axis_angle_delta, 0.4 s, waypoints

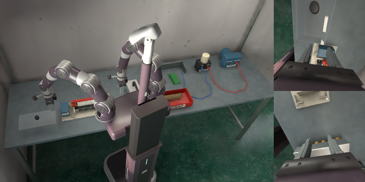R 320 -60 1007, 0 1 -100, 97 -25 0, 55. L 386 457 1019, 1 0 -100, 97 -25 1, 50. Base. Camera -791 550 2411, 55 -38 -75, -50 -86 7

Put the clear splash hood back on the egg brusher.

right position: 0.0 0.0 0.0
left position: -0.8 12.0 -0.1; rotation: 1.00 0.06 0.01 0.6
